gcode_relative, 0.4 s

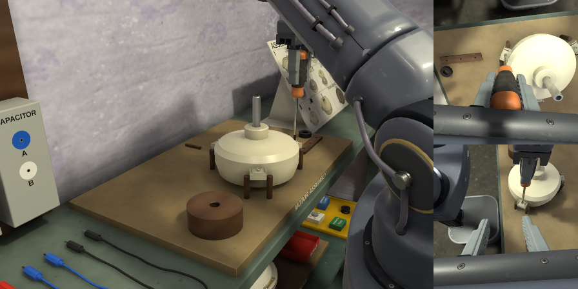R 331 -342 277, 1 70 -71, 100 0 1, 46. L 380 -208 229, 0 0 -100, 19 98 0, 29. Base. Camera 60 577 405, 53 -77 -37, -83 -56 -3

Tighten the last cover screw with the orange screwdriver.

T2 G91 G1 X0.1 Y-2.3 Z2.3 A0.1 B0.0 C30.4 S0.4
